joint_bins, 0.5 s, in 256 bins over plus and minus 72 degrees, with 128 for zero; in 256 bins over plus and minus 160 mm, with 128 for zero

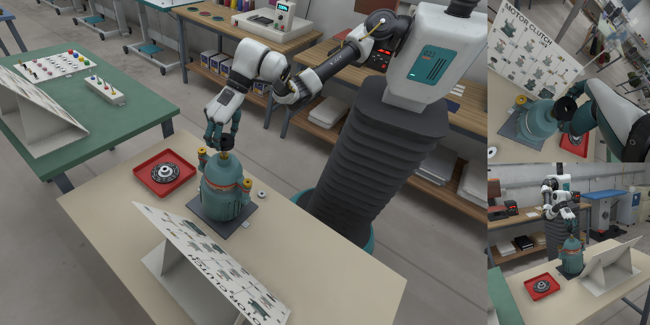R joints 41 32 93 25 -95 10, 563 -436 322, 0 0 -100, 98 -20 1, 50, tips 15 15 124, 24 80 125, 6 80 125, -10 43 56, -22 42 50. Torso joints 374. Base. Camera 1012 -171 770, -64 -28 -71, -48 87 8

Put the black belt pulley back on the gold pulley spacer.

121 127 127 127 135 128 93 128 128 128 128 128 128 128 128 128 128 128 128 128 128 128 128 128 128 128
